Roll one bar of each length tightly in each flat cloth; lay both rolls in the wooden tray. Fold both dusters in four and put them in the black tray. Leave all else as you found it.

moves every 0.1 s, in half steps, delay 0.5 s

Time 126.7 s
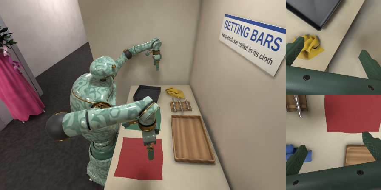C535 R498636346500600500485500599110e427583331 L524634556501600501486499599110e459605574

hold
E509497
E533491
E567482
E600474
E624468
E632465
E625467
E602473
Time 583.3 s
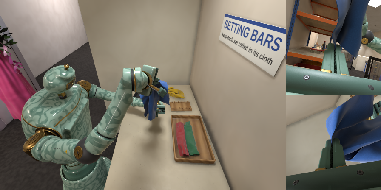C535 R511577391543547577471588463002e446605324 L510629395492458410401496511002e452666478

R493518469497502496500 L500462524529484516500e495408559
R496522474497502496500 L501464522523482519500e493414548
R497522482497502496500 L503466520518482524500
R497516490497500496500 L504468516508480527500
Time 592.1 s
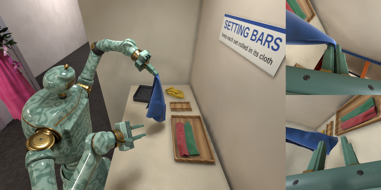C535 R493624361572537558518571432030e417645283 L514582418567553447530416454002e421565490

hold
hold
hold
hold
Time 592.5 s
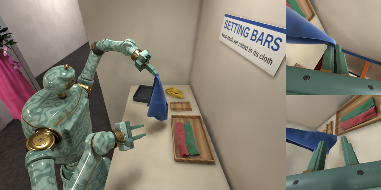C535 R493624361572537558518571432030e417645283 L514582418567553447530416454002e421565490

hold
hold
hold
hold
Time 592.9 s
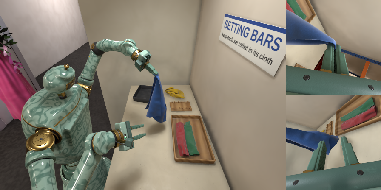C535 R493624361572537558518571432030e417645283 L514582418567553447530416454002e421565490

hold
hold
hold
hold
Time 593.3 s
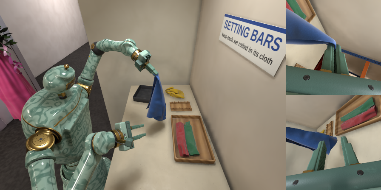C535 R493624361572537558518571432030e417645283 L514582418567553447530416454002e421565490

hold
hold
hold
hold
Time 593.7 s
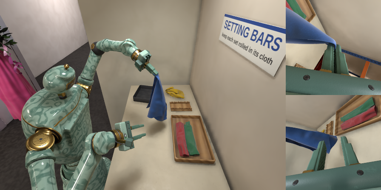C535 R493624361572537558518571432030e417645283 L514582418567553447530416454002e421565490

hold
hold
hold
hold
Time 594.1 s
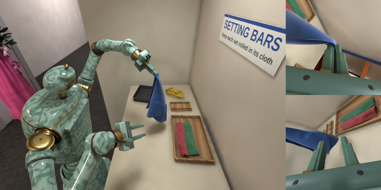C535 R493624361572537558518571432030e417645283 L514582418567553447530416454002e421565490

hold
hold
hold
hold
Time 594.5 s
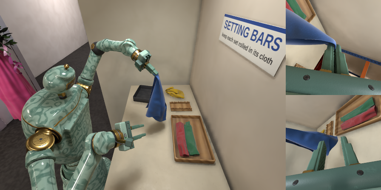C535 R493624361572537558518571432030e417645283 L514582418567553447530416454002e421565490

hold
hold
hold
hold
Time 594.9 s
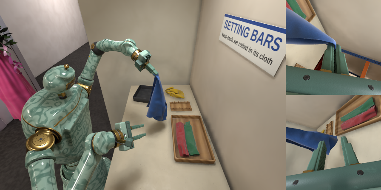C535 R493624361572537558518571432030e417645283 L514582418567553447530416454002e421565490

hold
hold
hold
hold
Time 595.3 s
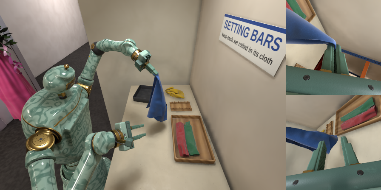C535 R493624361572537558518571432030e417645283 L514582418567553447530416454002e421565490

hold
hold
hold
hold
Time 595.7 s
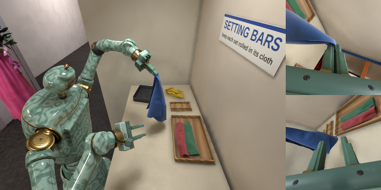C535 R493624361572537558518571432030e417645283 L514582418567553447530416454002e421565490

hold
hold
hold
hold
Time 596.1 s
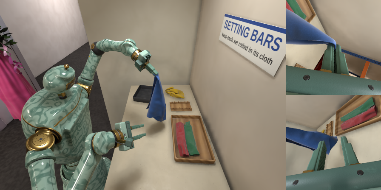C535 R493624361572537558518571432030e417645283 L514582418567553447530416454002e421565490

hold
hold
hold
hold
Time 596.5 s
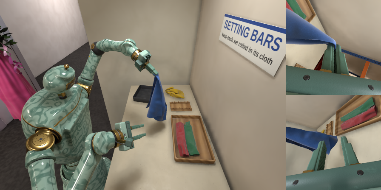C535 R493624361572537558518571432030e417645283 L514582418567553447530416454002e421565490

hold
hold
hold
hold
hold
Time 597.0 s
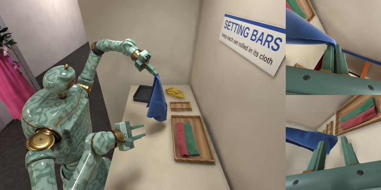C535 R493624361572537558518571432030e417645283 L514582418567553447530416454002e421565490

hold
hold
R499504506510496511500 L494498501500506500500
R500510514517492520500 L490498501500514500500
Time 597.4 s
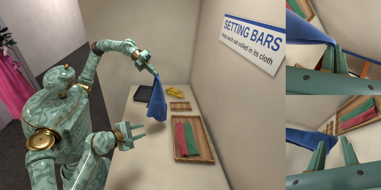C535 R493624361572537558518571432030e417645283 L514582418567553447530416454002e421565490

R501514518522492525500 L488498502500518500500e523526531
R501512518522492525500 L488498502498518500500e525530533
R499510518522492525500 L488496502498518500500e522526525
R498510516522492525500 L488496500498518500500e519524521
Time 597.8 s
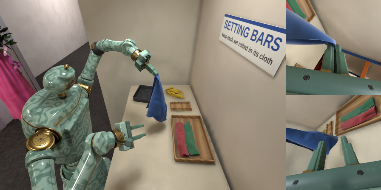C535 R493624362572538559517572433030e417645283 L514582418566553447530417454002e421565491

R498510516524492527500 L488498500500518500500e521526519
R500510516524492527500 L488498502500518500500
R501512518522492525500 L488498502500518500500
R500510516522492525500 L488496502498518500500
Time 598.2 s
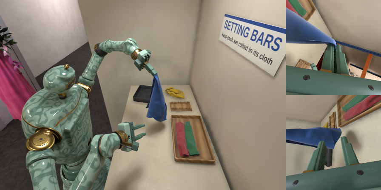C535 R494626365562540567508582444030e418646284 L512582418560553440525416451002e425569496

R498510516522492525500 L486496500498518500500
R498508516522492525500 L486498502500520500500
R500508516522492525500 L486498502500518500500
R500508516524492525500 L486496502498518498500
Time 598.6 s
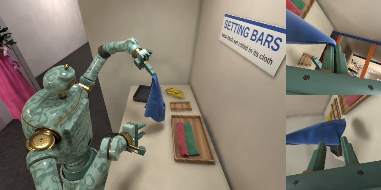C535 R493629368550539577494591458030e421648286 L509582418552553433518416448002e428574500

R498508516524492525500 L488496502498518498500
R498508516522492525500 L488498502498520500500
R498508516520490527500 L486498502500520500500
R499508518518490528500 L486498502500518500500
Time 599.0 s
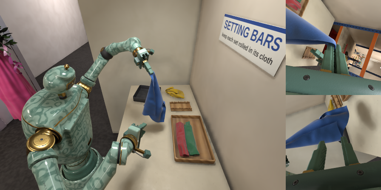C535 R494631372538534586479594472030e423651288 L507582418543553426511416447002e431578502

R499510518514492528500 L486498502500518500500
R497512519509492531500 L486498502498518500500
R497510519507492533500 L486498502498518498500
R497510521507492533500 L486498502500518498500
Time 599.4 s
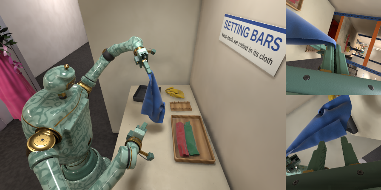C535 R494633375527526593462592486030e425655291 L505581418533552421504416447002e434581503

R497510521507492533500 L486496502500518500500
R497512519507490533500e516494514 L486498502500518500500
R497510521507490531500 L488498502500518500500
R497510521507492531500 L486496504498518500500
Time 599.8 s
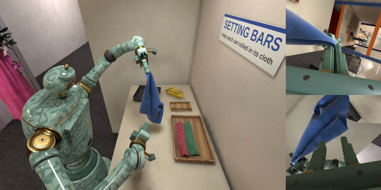C535 R493635379515521597441581492030e428656296 L502581419520551416496415447002e437584502

R497508521507492533500e514518528 L486498504498518500500
R495510521507490533500e515526534 L486498502500518498500
R495510521507490533500e515524534 L486498502500518498500
R497510519507492533500e513522532 L486498504500518500500
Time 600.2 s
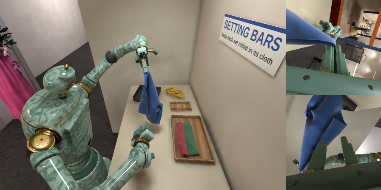C535 R493638384503518598424564490030e432656299 L499581419510551415489415448002e439585500

R497508521507492531500e511522535 L486498504500518500500
R497508521509492531500e511522535 L486498504500518500500
R497508521507492533500e509522535 L486498504500518500500
R497508519507490533500e509522535 L486498504500518500500
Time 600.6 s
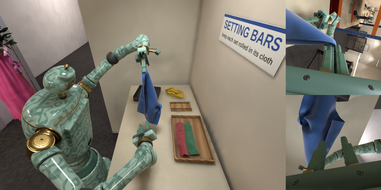C535 R492640387494514599413547488030e434658304 L497581420500551414483415450002e441586498

R497508519507490531500e507522535 L486498504500518500500
R497508519506492529500e505520534 L488498504498518500500
R498504512505496519500 L492498501
L494498499500504498500
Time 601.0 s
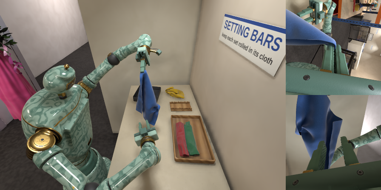C535 R492642392485507599405525484030e437663311 L494580421489551415476415453002e443587495

R498498500
R498498500 L498498500
hold
hold
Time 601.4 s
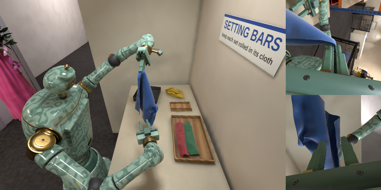C535 R492644396478498598402503478030e438668318 L492580422477550416471415457002e445587490

hold
hold
hold
hold
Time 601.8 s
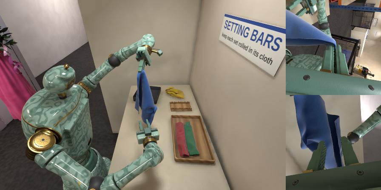C535 R492644396478496597402500478030e438668319 L492580422476550417469415457002e445587490

hold
hold
hold
hold
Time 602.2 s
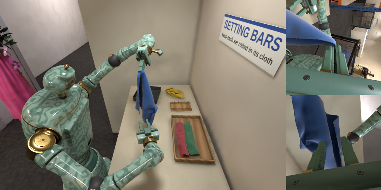C535 R492644396478496598402500478030e438668319 L492580422476550417469415457002e445587490

hold
hold
hold
hold
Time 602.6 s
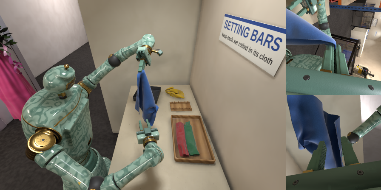C535 R492644396478496598402500478030e438668319 L492580422476550417469415457002e445587490

hold
hold
R480502539502512502497e480542517
R464502572504522501500e461570526
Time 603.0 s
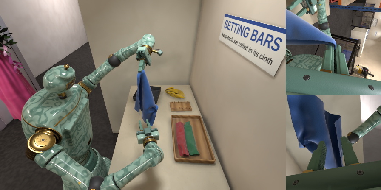C535 R492644396478496598402500478030e438668319 L492580422476550417469415457002e445587490

R468500571506520501500e467558523
R481496549504512499500e484530516
R491498536502506500500
R494498529
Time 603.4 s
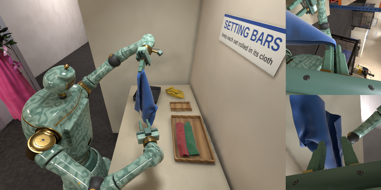C535 R491644397479497598402500479028e437671320 L492580422476550417469415457002e445587490

R496498527
R496498525
R498498516
hold
